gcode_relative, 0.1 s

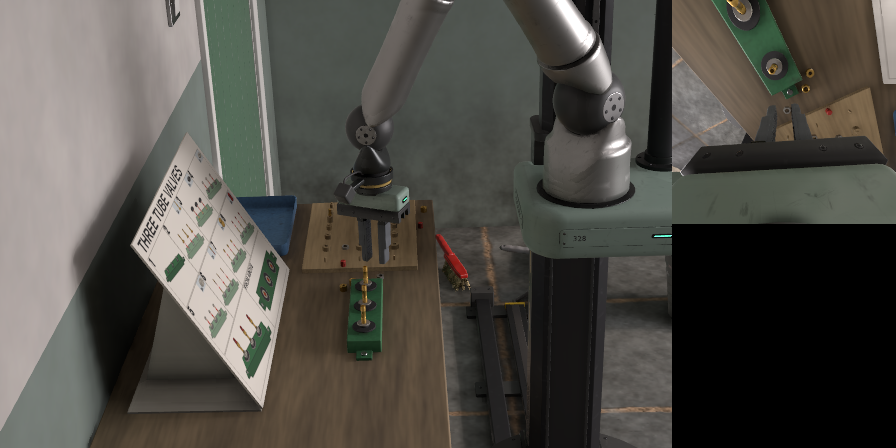R 155 -361 56, 1 0 -100, -40 -92 0, 20. Base. Camera 1824 -294 893, -90 -7 -42, -5 100 -6

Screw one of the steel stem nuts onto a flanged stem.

G91 G1 X-5.1 Y1.2 Z-5.3 A0.1 B0.2 C6.9 S19.7
